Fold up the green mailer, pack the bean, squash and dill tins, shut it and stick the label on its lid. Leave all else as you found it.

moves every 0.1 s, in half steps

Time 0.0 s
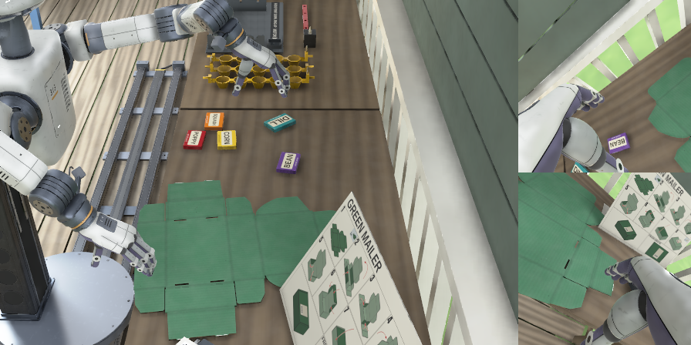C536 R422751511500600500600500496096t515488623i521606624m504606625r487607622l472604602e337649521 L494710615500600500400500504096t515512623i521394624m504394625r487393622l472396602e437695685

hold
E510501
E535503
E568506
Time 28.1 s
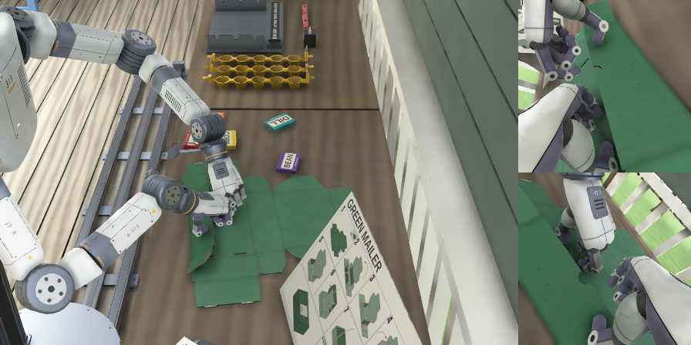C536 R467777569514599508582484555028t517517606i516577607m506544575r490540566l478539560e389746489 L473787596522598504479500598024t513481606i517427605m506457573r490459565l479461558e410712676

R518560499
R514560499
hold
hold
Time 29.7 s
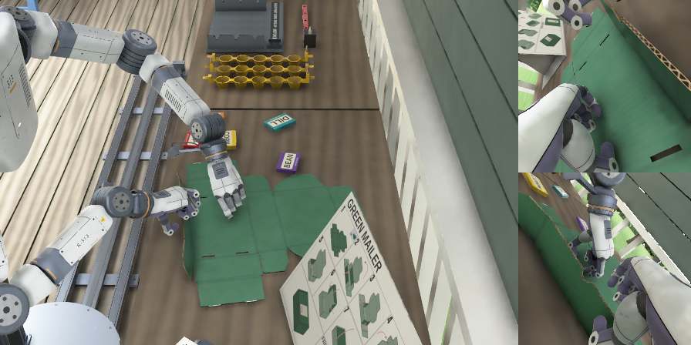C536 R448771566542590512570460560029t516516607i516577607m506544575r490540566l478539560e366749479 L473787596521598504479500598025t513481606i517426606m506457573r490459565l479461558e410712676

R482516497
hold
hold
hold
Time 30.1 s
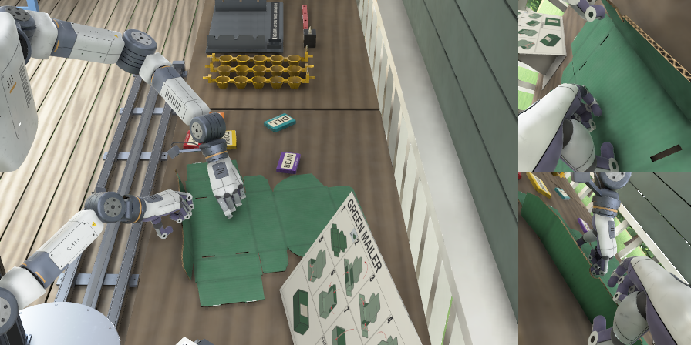C536 R446772566543589513569458559029t516516607i516577607m506544575r490540566l478539560e362750478 L473787596521598504479500598025t513481606i517426606m506457573r490459565l479461558e410712676

R510506498493500512500t499495507i499509512
R516508495489500522500t500488515i499521518
R518506495489502526500t499479516i499518515
R516502497489502526500t500483510
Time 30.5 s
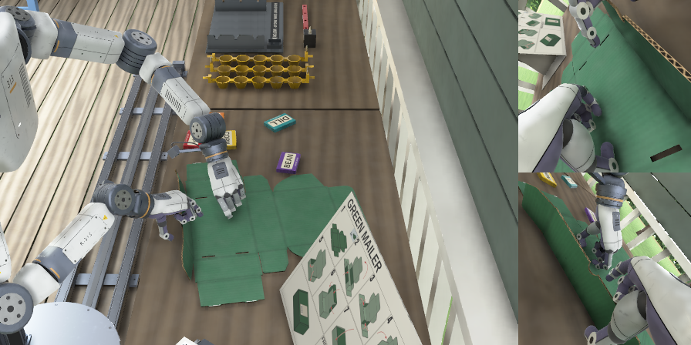C536 R447773565531595506574472561055t515500623i515597625m506544575r490540566l478539560e369748478 L473787596521598504479500598025t513481606i517426606m506457573r490459565l479461558e410712676

R516500497489502526500i501503501
R518498495487500525500t500497500
R518500497489500526500i500502500
R518500499489502526500
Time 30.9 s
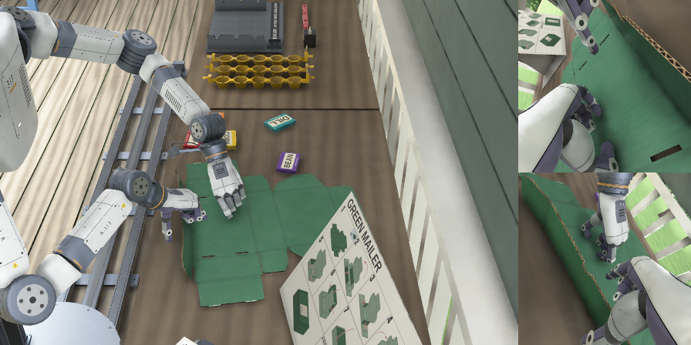C536 R449772564513599498578491562062t515495624i515600626m506544575r490540566l478539560e380747482 L473787596521598504479500598025t513482606i517426605m506457573r490459565l479461558e410712676

R518502499489502526500
R520506497487502525500
R520510497487502525500
R520510497489502526500 L500524504
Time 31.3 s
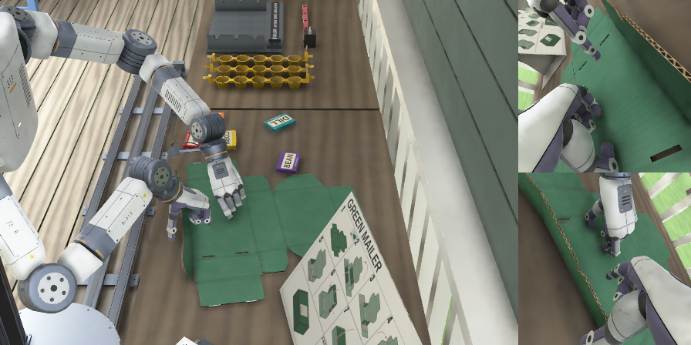C536 R452773563495599489579511561062t515494624i515600625m506544575r490540566l478539560e390745487 L473787596521598504479500598025t513481606i517426606m506457573r490459565l479461558e410712676

R518510497489500526500 L504508510500494502500
R518512497489500524500 L509488518500488502500
R516512497489502524500 L513468527500486500500
R514512497489502524500 L517456529498484500500i500499500m500500501r500500501l500500501
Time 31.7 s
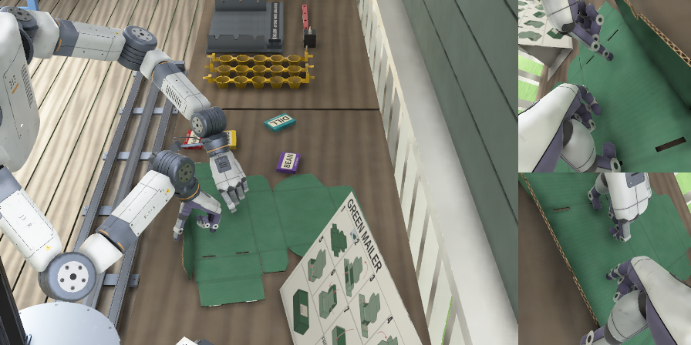C536 R454776562477595481575530559063t515494624i515600625m506544575r490540566l478539560e398743493 L474782600520598506472500596027t516483607i516424608m506457573r490459565l479461558e410710679

R512516499 L528462547494480504500i500499500
R512524503498500506500 L543474566488476507500
R508528500 L552484582486474509500
R504530498t499502501 L558490589483472511500
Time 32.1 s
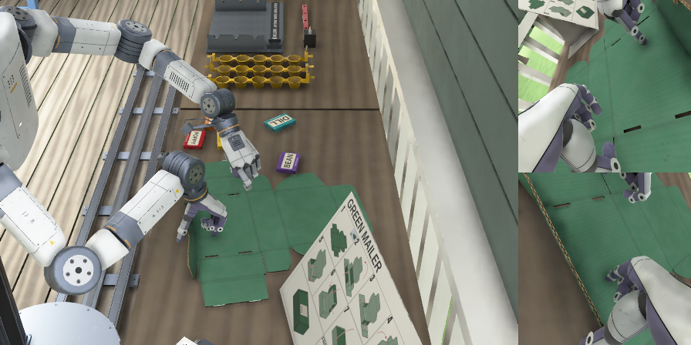C536 R456778563474594480574533558062t515493624i515596627m506544575r490540566l478539560e401742496 L483777614514599500455506589028t516483607i516423608m506457574r490459566l479461559e407708684

R498530496 L558494587481470511500
R498530494t499503501i500506498 L558500585481472511500e494504506
Ri501507498 L543520562488480509500
Rt500503501i501508498 L528538535494488506500
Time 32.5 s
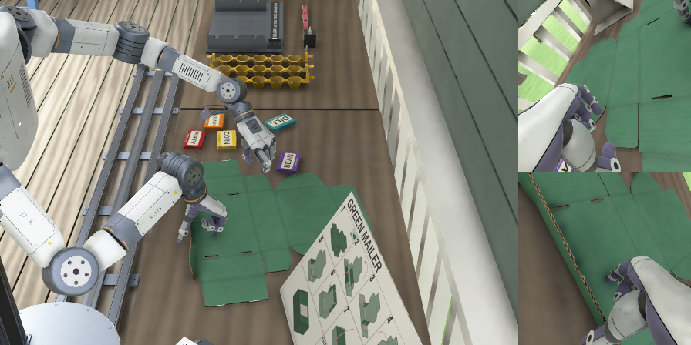C536 R457778563476595482575530559060t515494624i515594626m506544575r490540566l478539560e400742495 L492778628507599491440512579028t516483607i516423608m506457574r490459566l479461559e405709685

Ri501510498 L513534515
R496528494i501511498 L506516504500498500500
Ri500512497
Rt500502500i500513496
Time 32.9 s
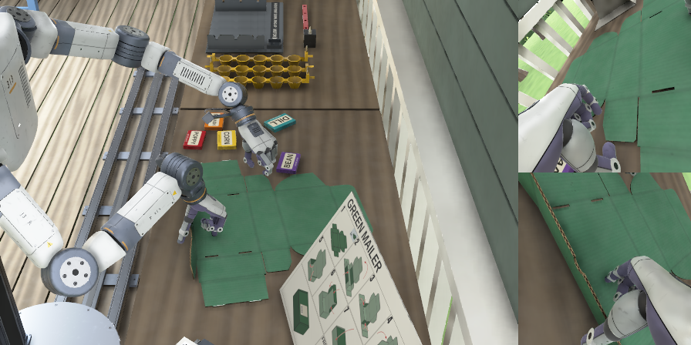C536 R457778563476595482575530559059t515495625i515594627m506544575r490540566l478539560e400742495 L493781629508599490439512578028t516483607i516423608m506457574r490459566l479461559e405712683

Rt500502501i500504499m500500499r500500499l500500499
Rt500508501i500496500m500500497r500500498l501500498
Rt501516502i501487501r500500497l501500497 L508504500
Rt501521502i501483501m500500497r500500497 L510506500
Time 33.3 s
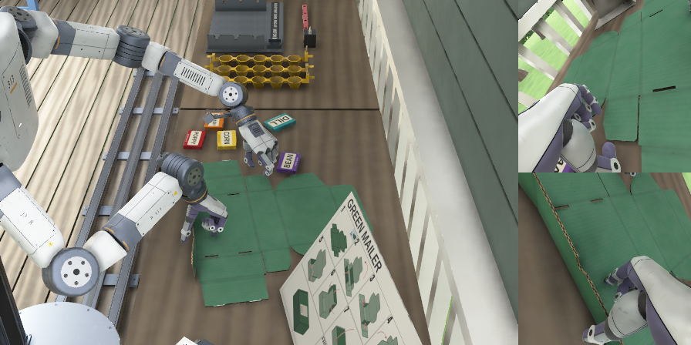C536 R457778563476595482575530559047t515505626i515589628m506544572r490540564l479539558e400742495 L493781630507599491439512578028t516483607i516423608m506457574r490459566l479461559e405712683

Rt500515501m500500497r500500497l501500497
Rt500506500i501491500m500500497r500500497
Rt500499500i501499499m500500497r500500497l501500498
Rt500496500i500504499m500500497r500500497l500500498 L502502500
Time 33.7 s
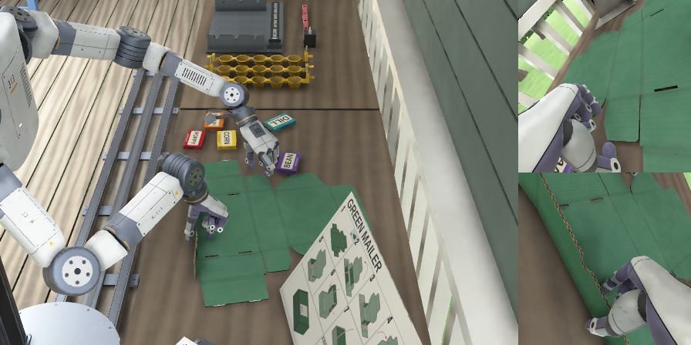C536 R457779563475595482575531559033t516513627i515578629m506544568r490540561l479539555e400742496 L494781630507599490439512578028t516483607i516423608m506457574r490459566l479461559e406712683

Rt499494500i500506499m500500497l500500498
R492524492494500506500t499494500i500507499m500500497r500501497l500500498 L502506500
R490526492498500502500t499497500i500506499m500500497l500501498 L504516500
R490530490500500498500t500501500i500503499 L508526500500498500500
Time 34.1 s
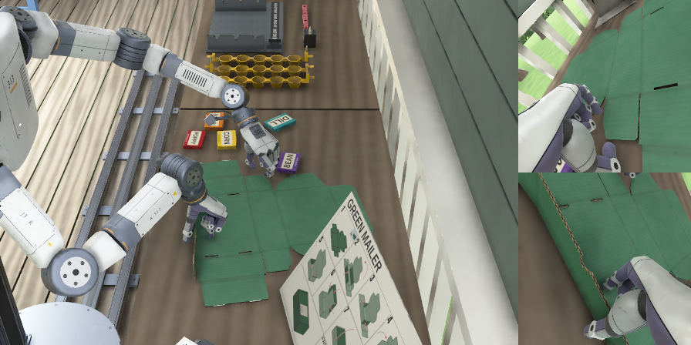C536 R457779563477596482575529559039t515507627i515579629m506544565r490540558l479540553e399742495 L494782630508599490439512578028t516483607i516423608m506457574r490459566l479461559e406713682

R490532490502500498500t501507500i501500499m500501498r499501499l500501499 L506528500
R490534490502500498500t500508500i501498499r499501499l500501499 L504522498
Ri501499499m500501499 L504514494
Rt500499500i501504499r500501499l500501499 L505506488
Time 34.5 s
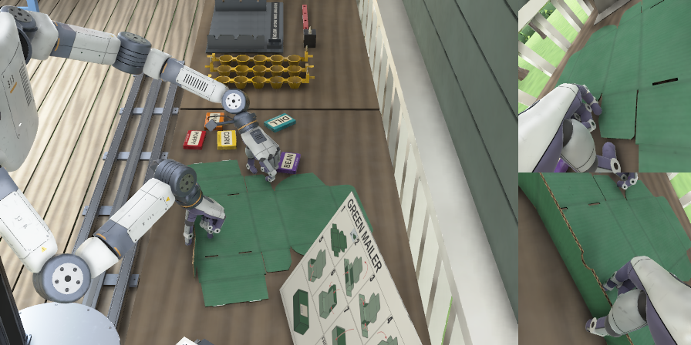C536 R457779563483598487577522560032t516514627i515578629m506545563r490541557l478541551e396744493 L495786629508599491438512578028t515483607i516423608m506457574r490459566l479461559e406715680

Rt499490500i500511499r500501500l500501500 L505506484
Rt499487499i500513498m500500502r500501501l500500501 L505504482496500500500
Rm500499503r500500502l501499502 L502496490484500499500t501501500
Rt500496499m500499504r500499503l501499503 L502492496474500497500
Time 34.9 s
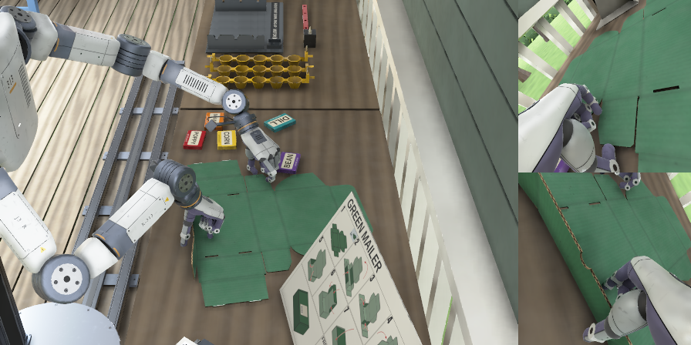C536 R457779563483598487577522560045t515502626i515580629m506544565r490542558l478541553e396744492 L495785627509598484438518577029t514484607i516423608m506457574r490459566l479461559e406716679

Rm500499504r500499503l501499503 L502496504484500499500
L502504508502500500500t503499499
Rm500500502r500500502 L504512502516500503500
L506514494518500503500t500499500
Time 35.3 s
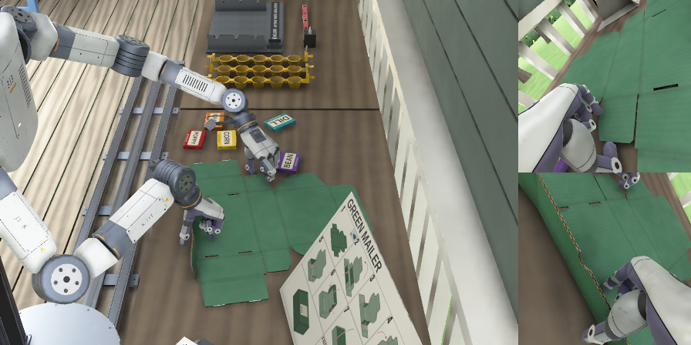C536 R456779563483598487577522560045t515502626i515580629m506544569r490541561l479540555e396744492 L494786628508599486438516577028t517483607i516423608m506457574r490459566l479461559e405717679

L507510486508500502500t499500500
L507504484492500500500
L505500486478500497500e490520496
L504498492470500497500e484528495
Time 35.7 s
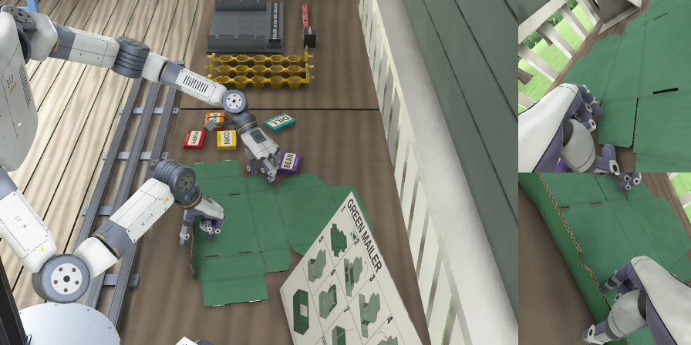C536 R457779563483598487577522560046t515501626i514580629m506544569r490541561l479540555e396744492 L495785627510597480439522576029t514484607i516423608m506457574r490459566l479461559e405718679

L504494494466500496500e482532491
L504488494464500496500t503498499
L504480492468500497500
L502474490474500497500t504498499
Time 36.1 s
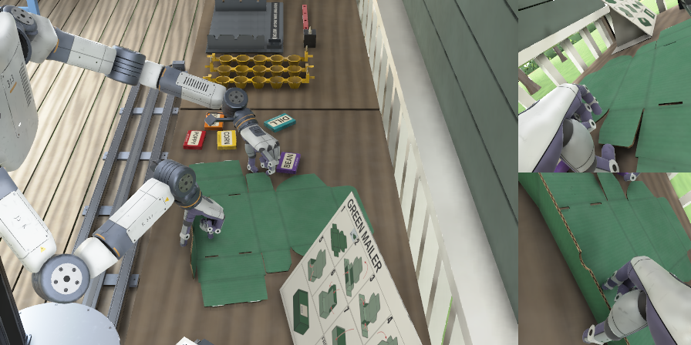C536 R457779563483598487577522560046t515501626i514580629m506544569r490541561l479540555e396744492 L495781627512590459440540569029t513484607i516423608m506457574r490459566l479461559e402723677

L503472484480500497500t505498499
L505472478486500497500
L505476474492500500500
L505480470t505499500
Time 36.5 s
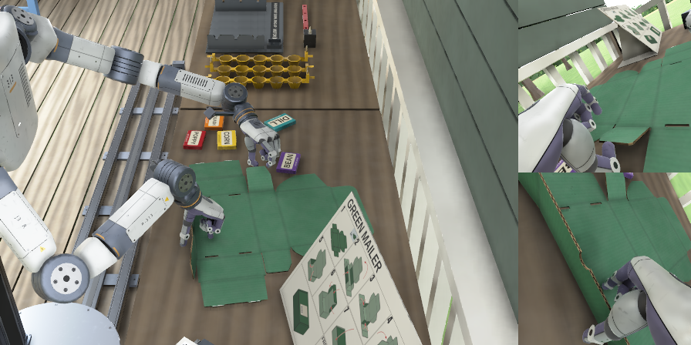C536 R457779563483598486577522560046t515501626i514580629m506544569r490541561l479540555e396744492 L496774624514587452440546566026t516482606i516423608m506457574r490459566l479461559e401724678

L505486468502500502500t504500500
L506490466508500502500t504501500
L506494464512504499500
L506496460514506495500t503502501e514482501
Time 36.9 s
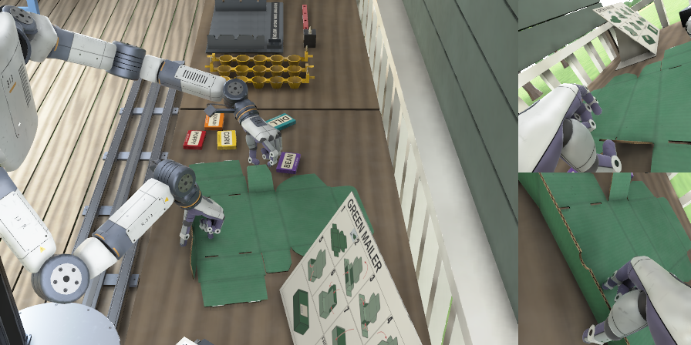C536 R457779563483598487577522560046t515501626i514581629m506544569r490541561l479540555e396744492 L496770620513589457441542569025t517481606i516423608m506457574r490459566l479461559e402720679

L506500452516508493500t502503501e518482495
L506506446518508493500t502504501e523482489
L509516442520510493500t501504501
L509528442522510493500t500506502
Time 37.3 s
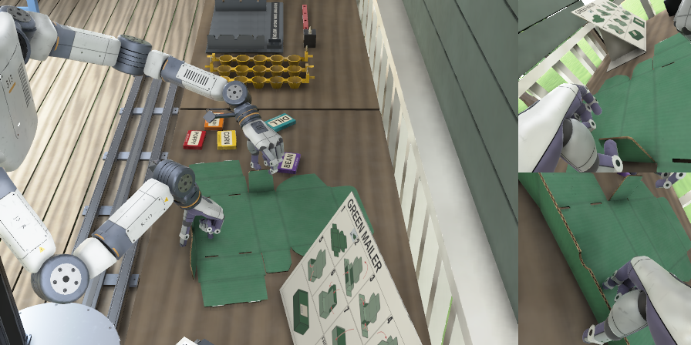C536 R456779563483598487577522560046t515501626i514581629m506544569r490541561l479540555e396744492 L497769609516594470449534579028t519483607i516423608m506457574r490459566l479461559e407715677

L510532444522510493500t499505501
L512524448524512493500
L510530454526512493500t499500500
L510536460526512495500t498500500
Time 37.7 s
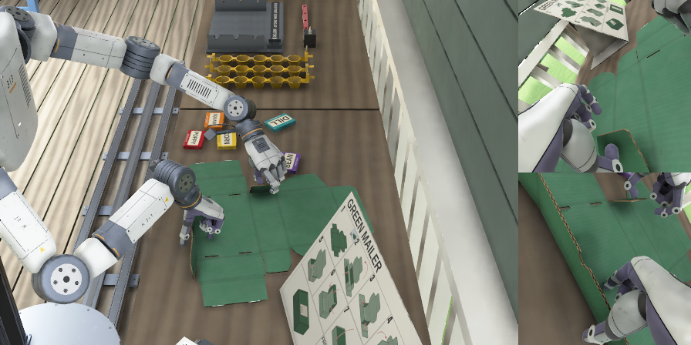C536 R457779563483598487577522560046t515501626i514581629m506544569r490541561l479540555e396744492 L499775599519597486457521588031t518486607i516423608m506457574r490459566l479461559e414713669

L510538466522512495500t498499499
L509538474518512495500t498499499
L505538480512512495500t499498499
L505534486508512494500
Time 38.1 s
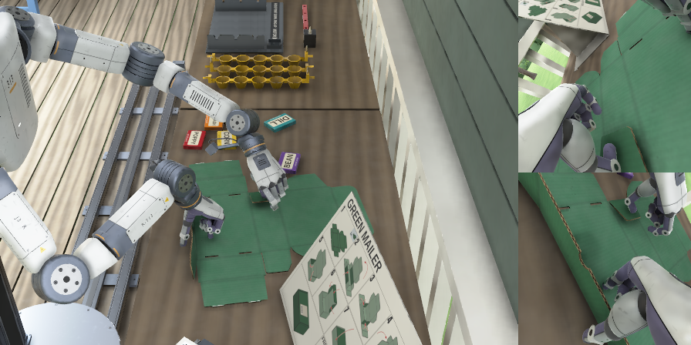C536 R457779563483598487577522560046t515501626i514581629m506544569r490541561l479540555e396744492 L500782594523597496466512593029t516484607i516423608m506457574r490459566l479461559e417714661

L504522492
L506510496502502498500t500499500
hold
L504504500
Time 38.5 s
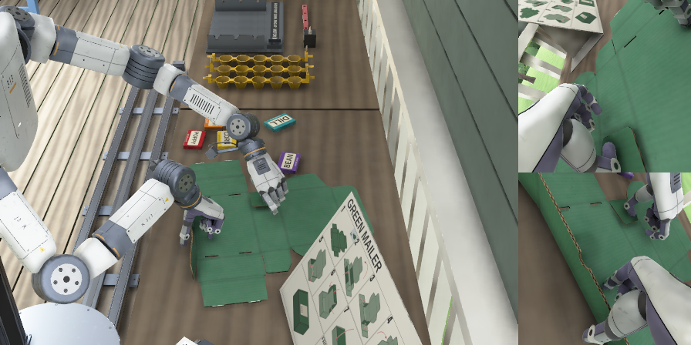C536 R457779563483598487577522560046t515501626i514581629m506544569r490541561l479540555e396744492 L500783593524597497468511594028t516483607i516423608m506457574r490459566l479461559e418715659

L504498504
L505474516496502500500e501482524
L505450532494502500500
L500446548492502500500
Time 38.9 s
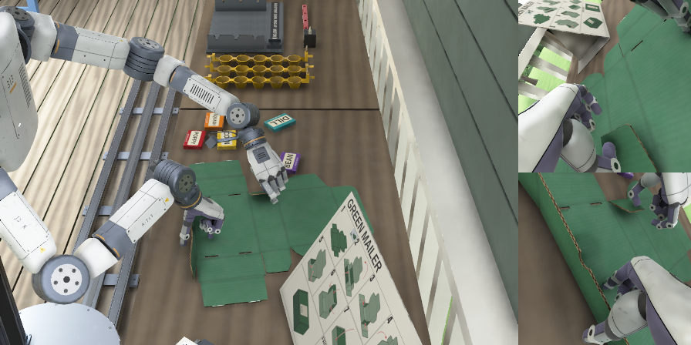C536 R457779563483598487577522560046t515501626i514581629m506544569r490541561l479540555e396744492 L500776598525597494469514594027t516483607i516423608m506457574r490459566l479461559e417712664

L497454558488502499500
L497456562484500499500
L492456556480500499500
L474458541478504501500
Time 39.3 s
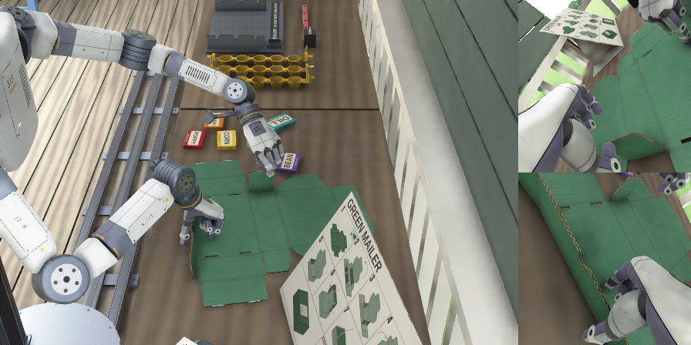C536 R457779563483598487577522560046t515501626i514581629m506544569r490541561l479540555e396744492 L497765609526595482470526592027t516483607i516423608m506457574r490459566l479461559e411711676

L453466526474508501500
L427478515472510503500e437518559
L405494512472512503500e425524559
L395502509472514503500e420528552
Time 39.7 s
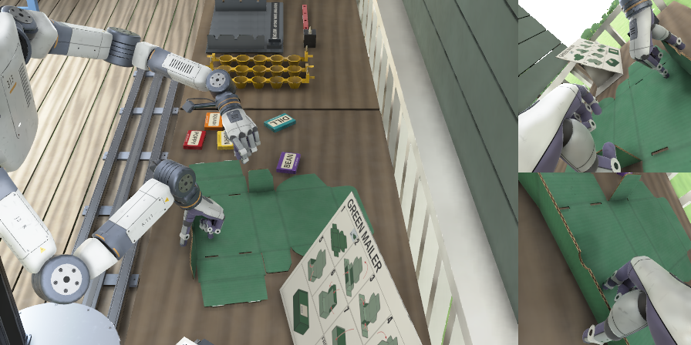C536 R457779563483598487577522560046t515501626i514581629m506544569r490541561l479540555e396744492 L480760612523590462477543587027t516483607i516423608m506457574r490459566l479461559e398714688

L393504509472516505500e420528544
L393502509472516505500e420524540
L393502509472516505500e420520534
L396502507474516503500e421516528
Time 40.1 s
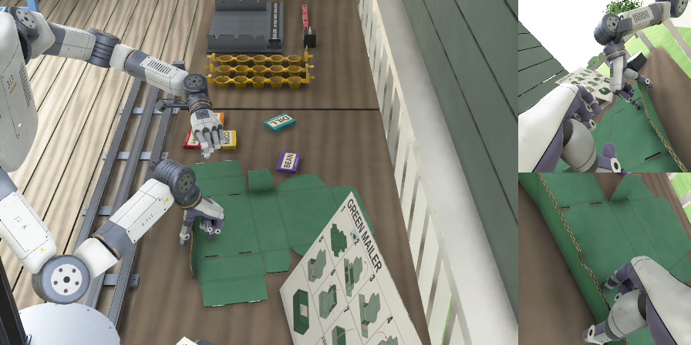C536 R457779563483598487577522560046t515501626i514581629m506544569r490541561l479540555e396744492 L456759613516580443485559579027t516483607i516423608m506457574r490459566l479461559e381719697

L398506507474516503500e427514523
L416518506478512505500
L440536505482510505500e454530496
L474560503e473544477
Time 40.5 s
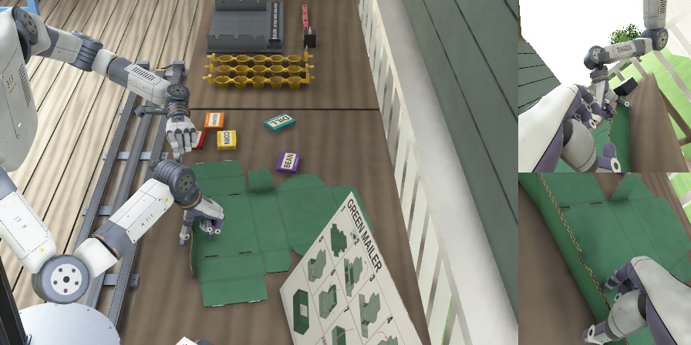C536 R457779563483598487577522560046t515501626i514581629m506544569r490541561l479540555e396744492 L439763614510571431490570571027t516483607i516423608m506457574r490459566l479461559e367723700

L496572502496504502500
L506550500
hold
hold
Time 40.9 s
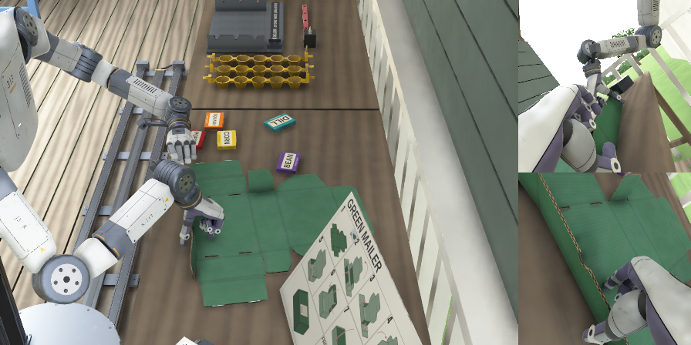C536 R457779563483598487577522560046t515501626i514581629m506544569r490541561l479540555e396744492 L439771614509571430491571570027t516483607i516423608m506457574r490459566l479461559e367729696

hold
hold
L526502507
L546500512500498500500
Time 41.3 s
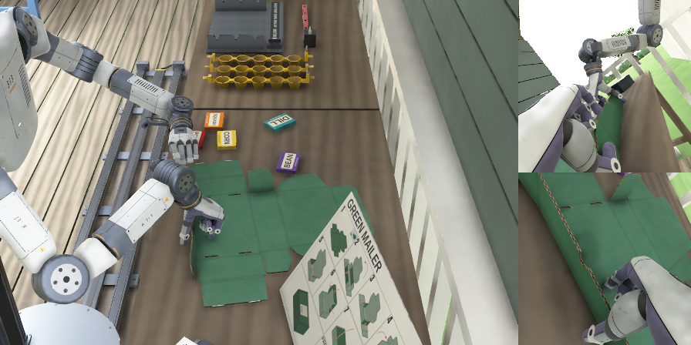C536 R456779563483598487577522560046t515501626i514581629m506544569r490541561l479540555e396744492 L442771615509571430491571570027t516483607i516423608m506457574r490459566l479461559e368729695

L560498511
L562498503t500501500
L565500489e553504472
Rr500500499 L565500477
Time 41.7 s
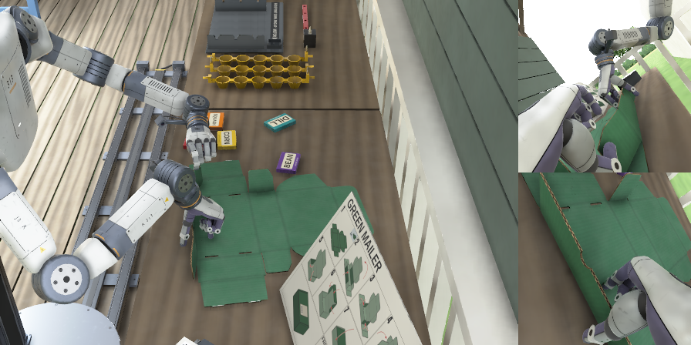C536 R457779563483598487577522560046t515501626i514581629m506544569r490541561l479540555e396744492 L454770614510571430491571570028t517483607i516423608m506457574r490459566l479461559e376731691

Rt500502500i501508498m500500499 L562500463
Rt500503501i501507499l500500499 L552500452
Rt500504501i501506499m500500498r500500498 L539500444
Ri501506499m500500498r500501498l500501498 L525500441
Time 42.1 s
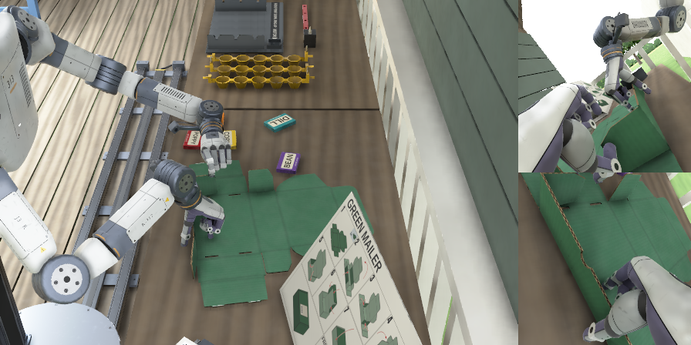C536 R457779563483598487577522560043t515504627i515580629m506544567r490541560l478540554e396744492 L463770604510571430490571570029t516484607i516423608m506457574r490459566l479461559e386733682

Rt500498499i500511498m500500499l500500499 L511502438t499499500
Rm500500501r500500501l501500501 L501502442e511506484
Rm500500502 L488504447
Rr500499502 L480504453
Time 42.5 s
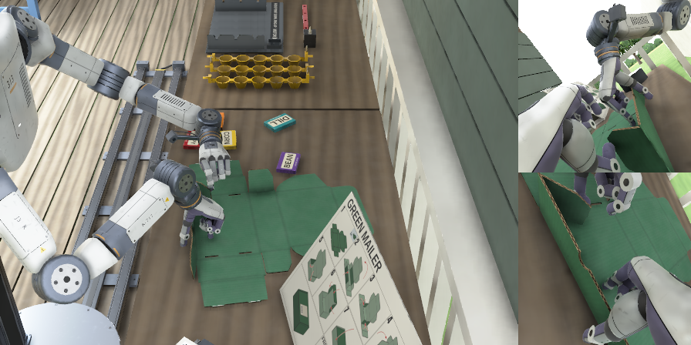C536 R457779563483598487577522560046t515501626i514580629m506544568r490541560l479540555e396744492 L461769593510571430491571570028t515483607i516423608m506457574r490459566l479461559e388734678

Rt500501501i501509499 L476506461
Rt500503501i501508499 L477506469t501500499
Rt500505501i501507499m500500499r500500499l500500499 L481506479
Rt500501500i500510499 L485506487
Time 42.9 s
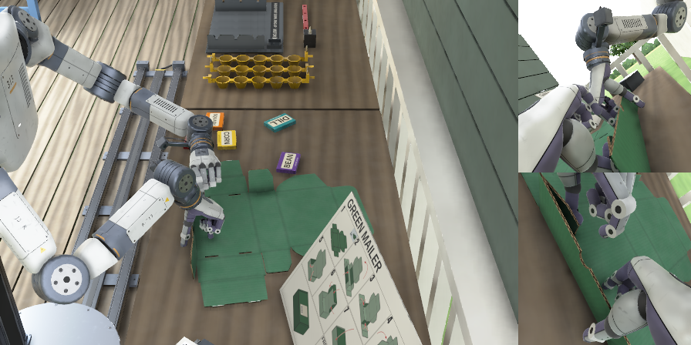C536 R457779563483598487577522560044t515503627i515581629m506544568r490541561l479540555e396744492 L456770586510571430491571570027t516482606i516423608m506457574r490459566l479461559e386736678

Rm500501500l500499500 L492504494
Rm500500501r500500501l500500501 L498504496
Lt501501500
L508502502
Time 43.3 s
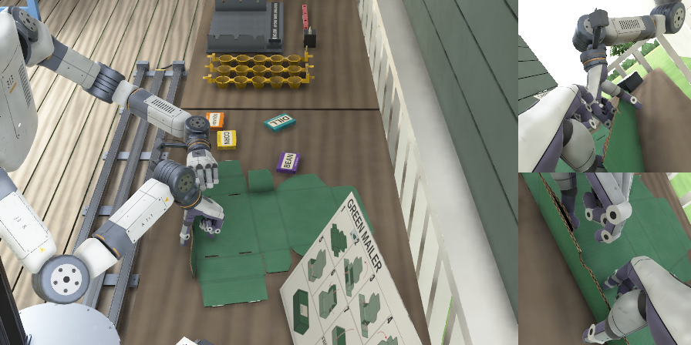C536 R457779563483598487577521560046t515501626i514581629m506544569r490541561l478540555e396744492 L455770586510571430491571570027t516482606i516423608m506457574r490459566l479461559e385737678

Rm500500501 L525498519
L544494538t500501500
L547490558e520480509
L535490570e511476519
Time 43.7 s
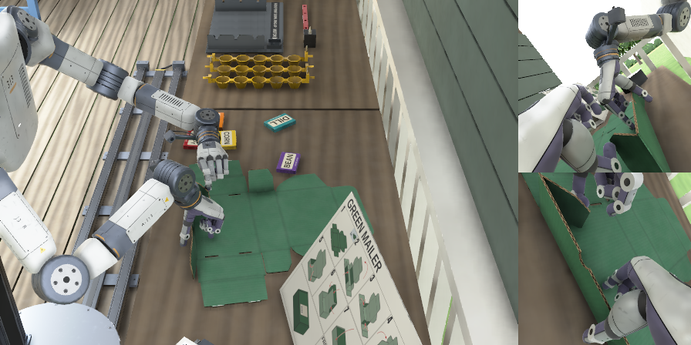C536 R457779563483598487577521560046t515501626i514581629m506544569r490541561l478540555e396744492 L462768595510571430491571570028t516483607i516423608m506457574r490459566l479461559e388735679

L517492579502500502500e495476532
L502496584506496504500e480476543
L500506594524488509500e473460561
L506516600541480514500e475440571
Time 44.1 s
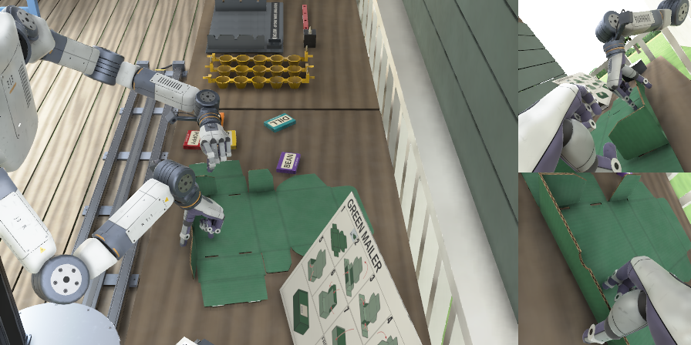C536 R457779563483598487577521560046t515501626i514581629m506544569r490541561l478540555e395744492 L462768614511579440483561577028t516483607i516423608m506457574r490459566l479461559e384728688

L509520605549474516500e481428569
L511522603551472516500e485424559
L511522605553472516500
L512526597549474516500
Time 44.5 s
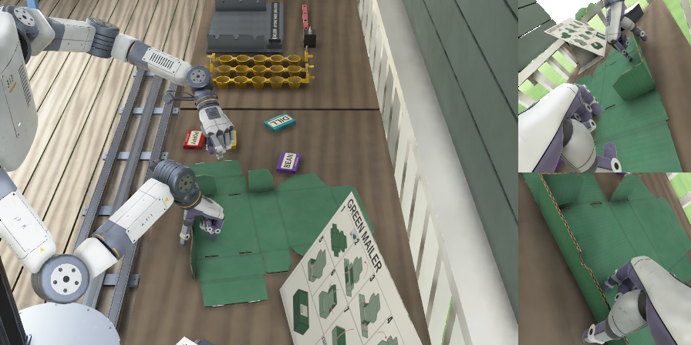C536 R456779563483598487577521560046t515501626i514581629m506544569r490541561l478540555e395744492 L463772637509596475462527588028t516483607i516423608m506457574r490459566l479461559e381713701

L511544571535480514500
L508558542522488509500
L505544518510496504500
hold
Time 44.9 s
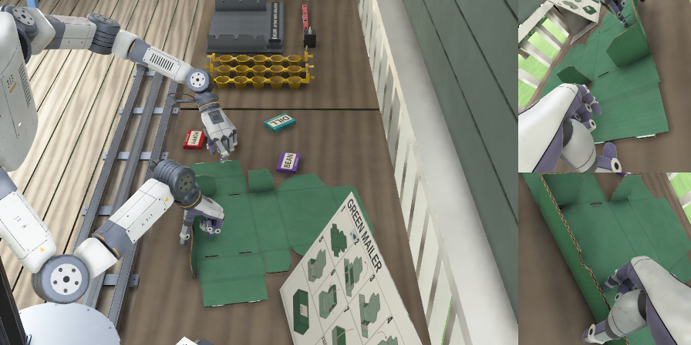C536 R457779563483598487577521560046t515501626i514581629m506544569r490541561l478540555e395744492 L464781646505599489454512588028t516483607i516423608m506457574r490459566l479461559e382710702

L504506498
hold
hold
hold
L504516498
